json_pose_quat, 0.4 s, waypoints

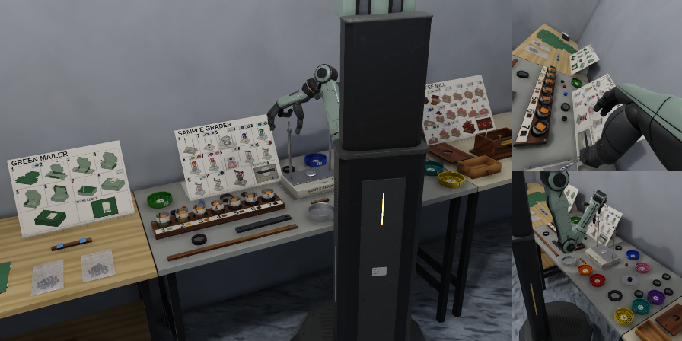R 369 233 287, 4 17 -99, 25 95 17, 80, tips 19 6 149, 31 106 150, 8 106 150, -13 48 80. Base. Camera -1434 398 957, 91 -2 -42, -5 -100 -6
{"arm": {"position": [0.369, 0.233, 0.287], "rotation": [0.008, 0.129, 0.988, 0.086], "gripper": 0.080, "thumb": [0.019, 0.006, 0.149], "index": [0.031, 0.106, 0.150], "middle": [0.008, 0.106, 0.150], "ring": [-0.013, 0.048, 0.080]}, "base": [0.000, 0.000, 0.000]}

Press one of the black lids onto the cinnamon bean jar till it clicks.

{"arm": {"position": [0.473, 0.169, 0.281], "rotation": [0.019, 0.341, 0.939, 0.052], "thumb": [0.020, 0.007, 0.148], "ring": [-0.013, 0.049, 0.080]}}
